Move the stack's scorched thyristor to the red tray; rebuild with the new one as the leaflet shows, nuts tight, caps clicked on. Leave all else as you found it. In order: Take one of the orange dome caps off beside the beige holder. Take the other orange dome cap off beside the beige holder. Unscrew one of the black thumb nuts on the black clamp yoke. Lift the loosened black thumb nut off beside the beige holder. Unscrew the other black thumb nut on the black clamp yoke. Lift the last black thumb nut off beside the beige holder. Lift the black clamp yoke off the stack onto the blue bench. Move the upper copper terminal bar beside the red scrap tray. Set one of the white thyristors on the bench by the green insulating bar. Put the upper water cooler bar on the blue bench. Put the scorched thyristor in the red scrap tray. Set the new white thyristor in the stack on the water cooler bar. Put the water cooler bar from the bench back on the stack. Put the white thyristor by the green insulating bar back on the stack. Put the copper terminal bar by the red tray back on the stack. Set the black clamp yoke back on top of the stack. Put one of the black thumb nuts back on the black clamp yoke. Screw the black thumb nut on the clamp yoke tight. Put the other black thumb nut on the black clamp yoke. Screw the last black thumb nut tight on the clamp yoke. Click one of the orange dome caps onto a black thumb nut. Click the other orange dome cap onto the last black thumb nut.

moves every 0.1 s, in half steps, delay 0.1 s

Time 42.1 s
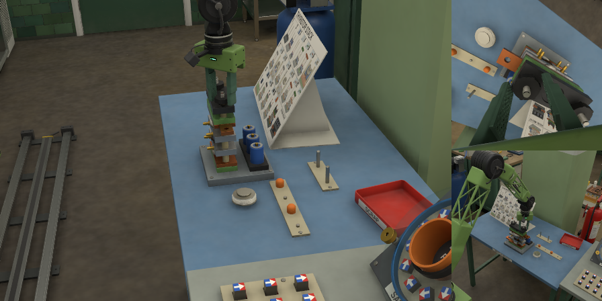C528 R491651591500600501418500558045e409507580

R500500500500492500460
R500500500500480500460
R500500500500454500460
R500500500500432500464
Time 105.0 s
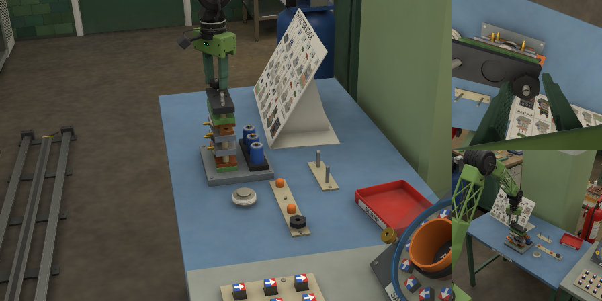C528 R487651616500600500441500581044e407507594

hold
hold
R500500500500492500460
R500500500500480500460
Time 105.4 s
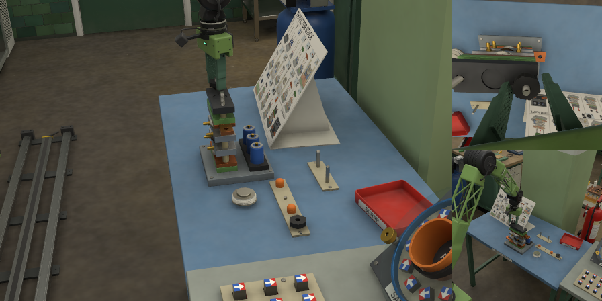C528 R488651616500600500456500590044e407507594

R500500500500454500460
R500500500500432500464
R499500502500420500500
R499498502500418500500
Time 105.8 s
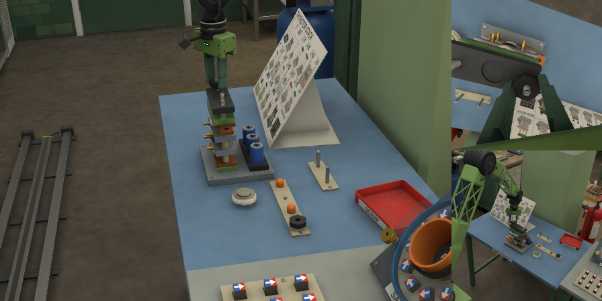C528 R488651616500600500425500566034e407507594

R500498500500418500500
R500498500500418500500
R500498500500418500500
R499498502500420500500
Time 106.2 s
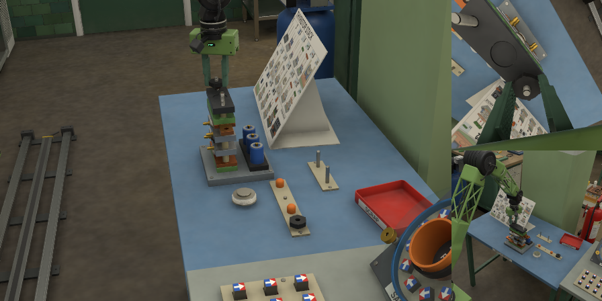C528 R487651616500600500402500517034e407507594

R500498500500420500500
R500498500500418500500
R500498500500418500500
R500498500500418500500
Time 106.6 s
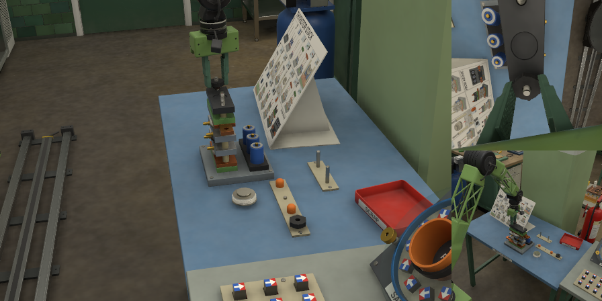C528 R487651616500600500410500457034e407507594

R500498500500418500500
R500498500500418500500
R502498501500418500500
R502498501500420500500
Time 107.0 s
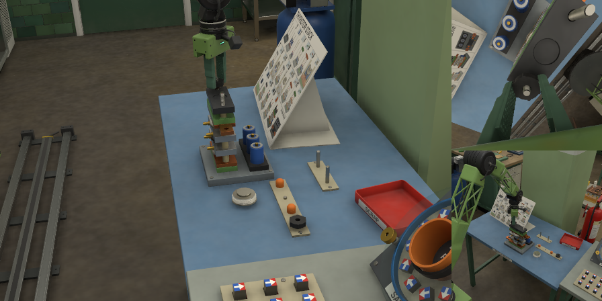C528 R487651616500600500458500409034e407507594

R502498501500420500500
R502498501500418500500
R502498501500418500500
R502498501502418501500
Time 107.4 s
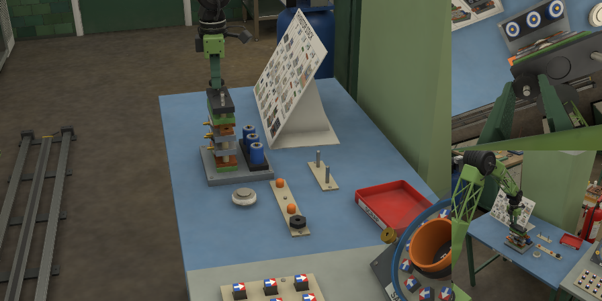C528 R487650616500600500510499401034e407507594

R500498503502418501500
R500498503500418500500
R500498503500418500500
R500498503502418501500
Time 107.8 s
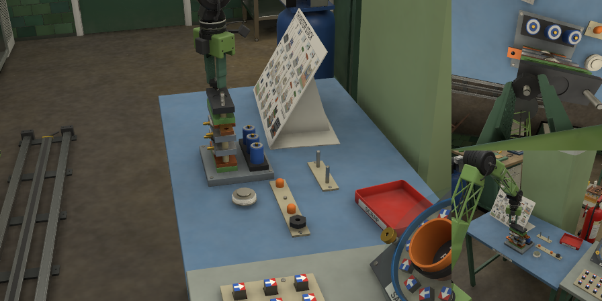C528 R487650616500600500572499430034e407507594

R500498503502420501500
R500498503500420500500
R500498503500418500500
R500498503502418501500
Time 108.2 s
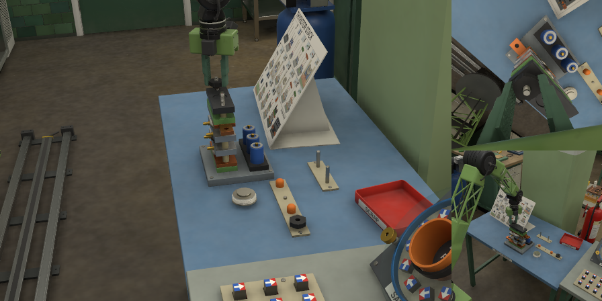C528 R487650615501600500597499477034e407507594

R500498503500418500500
R500498503500418500500
R499498502499418502500
R499500502500418500500
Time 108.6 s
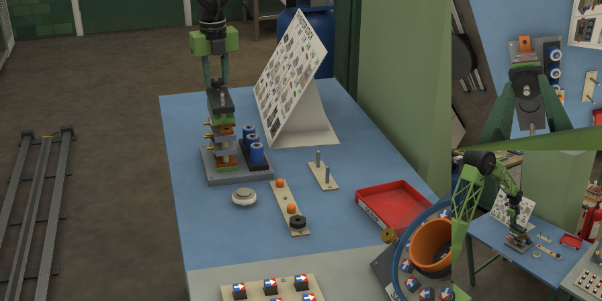C528 R488650616501600500593499538034e407507594

R499500502502420501500
R499500502502420501500
R499500502500418500500
R499500502500418500500
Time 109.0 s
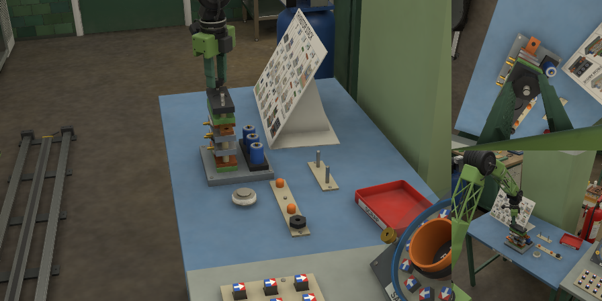C528 R488650616500600500547500588034e407507594

R499500502500420500500
R499498502500430500500
R499496502500460500500
R499494502502486501500
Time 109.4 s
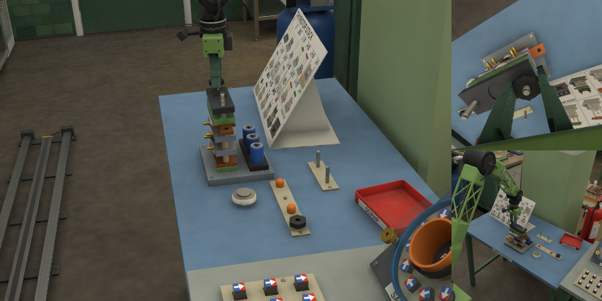C528 R488650616500600500495500600034e407507594

hold
R500496500
hold
hold
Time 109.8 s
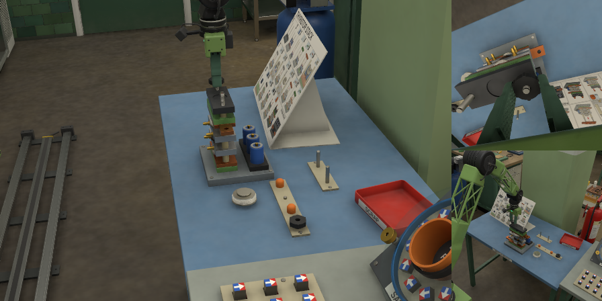C528 R488649616500600500492500600034e406507594

R500476500
R500452500
R501438498500504500500
R505444493500508500500
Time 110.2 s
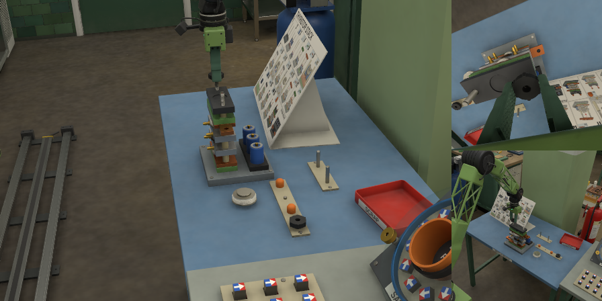C528 R487642616500600500493500600034e402504592

R516468474500516500500
R528490456500526500500
R539512444500532500500
R541522438500536500500
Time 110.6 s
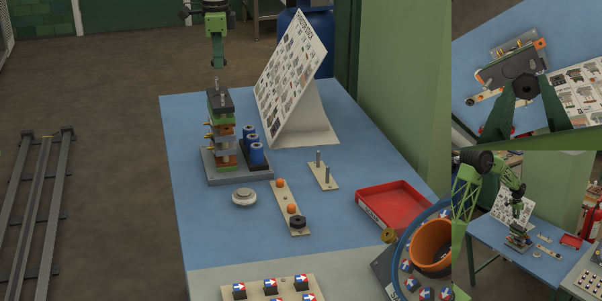C528 R492637609500600501508499600034e403504588

R542528437498538499500
R543536440498538499500
R540536440500538500500
R540538440500536500500
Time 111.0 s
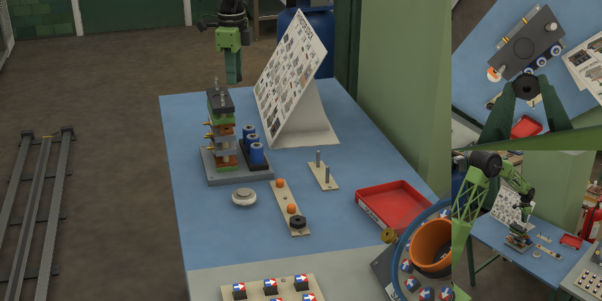C528 R500642597500600500532500595034e410508583

R540540443498536499500
R538542443498538499500
R536544445500538500500
R536546445500538500500
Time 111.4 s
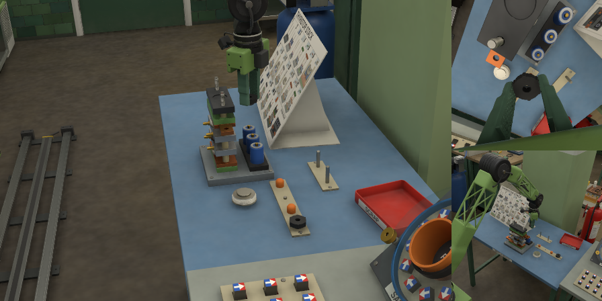C528 R509651585500600500557500582034e420514577

R537548448500538500500
R535550447498538499500
R533552450498536499500
R531556453500536500500
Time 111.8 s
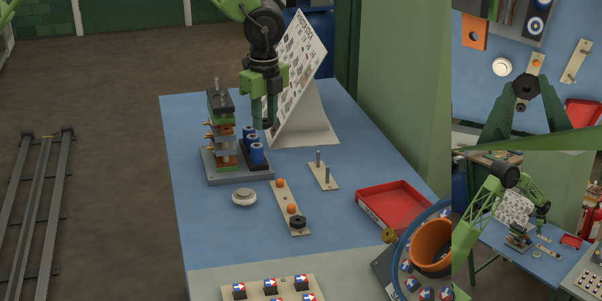C528 R517662573500600500578500562034e430522571

R531560456500538500500
R529564459498538499500
R521566466498536499500
R516566474500534500500
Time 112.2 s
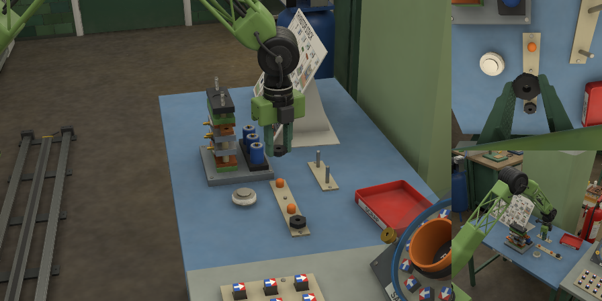C528 R523675563500600500593500538034e440532565

R512554484500528500500
R506538492500520500500
R501518498
hold
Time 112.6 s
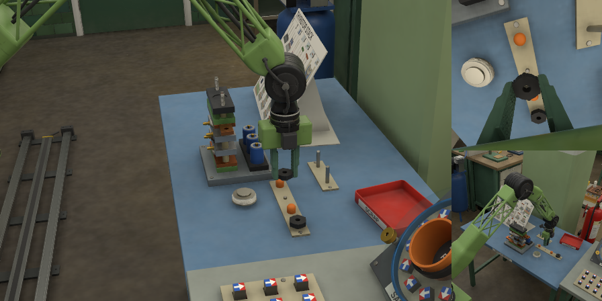C528 R526686559499600500599501517034e447539563

hold
hold
R501518498
R501536498500502497500
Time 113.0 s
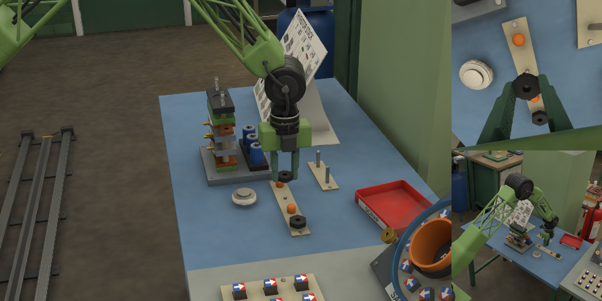C528 R526687559500600500599500516034e447540563

R501546498
R500540500
R501534498
R500526500
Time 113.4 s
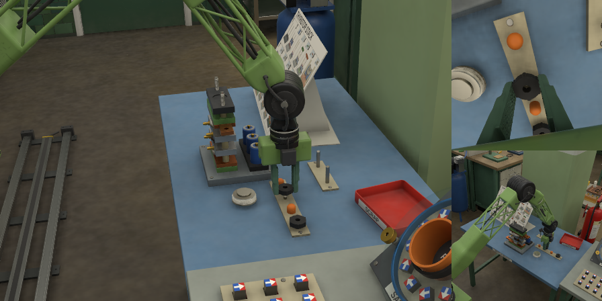C528 R526697559501600500599499516034e451544563

R498512499
hold
hold
R500502500500500500528
